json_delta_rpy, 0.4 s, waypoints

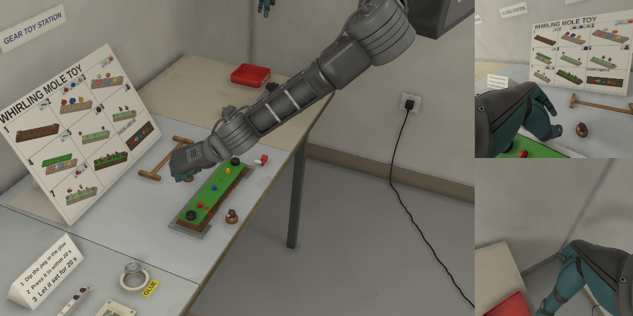R 560 25 200, -1 32 -95, 74 -64 -23, 72, tips 15 -12 123, 16 105 124, 6 44 75, -10 40 66. L 236 719 75, 37 -27 -89, -61 -80 -2, 10, tips 16 -29 124, 16 -64 125, 6 -43 74, -10 -41 66. Base. Camera -514 1403 862, 52 -61 -59, -75 -66 1

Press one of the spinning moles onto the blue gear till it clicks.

{"right": {"position": {"x": -0.1, "y": 0.1, "z": 0.0}, "thumb": {"thumb_x": -0.2, "thumb_y": 0.3, "thumb_z": 0.1}, "index": {"index_x": 0.2, "index_y": 0.2, "index_z": 0.4}, "middle": {"middle_x": 0.0, "middle_y": 0.0, "middle_z": -0.1}, "ring": {"ring_x": 0.0, "ring_y": 0.2, "ring_z": 0.4}}, "left": {"position": {"x": 43.7, "y": -39.0, "z": -4.7}, "rotation": {"roll": -9.9, "pitch": -12.6, "yaw": 3.6}, "grip": 0.16, "thumb": {"thumb_x": -0.9, "thumb_y": 3.5, "thumb_z": 0.8}, "index": {"index_x": -1.3, "index_y": -3.5, "index_z": 0.7}, "middle": {"middle_x": 0.0, "middle_y": 0.0, "middle_z": 0.6}, "ring": {"ring_x": 0.0, "ring_y": 0.2, "ring_z": 0.9}}, "base": {"forward": 0.1, "left": 0.0, "turn_left": 0.0}}
